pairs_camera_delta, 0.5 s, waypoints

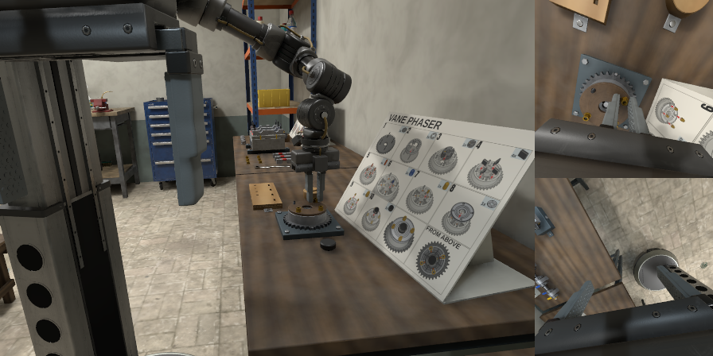R -106 2 209, 3 96 28, -99 0 10, 110. L 121 47 861, 3 96 27, 98 -9 19, 16. Base. Camera 352, -3 -96 -27

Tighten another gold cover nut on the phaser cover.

L: position x=+1 y=-1 z=-1 rotation rx=-0.9 ry=-30.5 rz=-8.5 grip=-16 | base forward=+0 left=+0 turn_left=+0.0
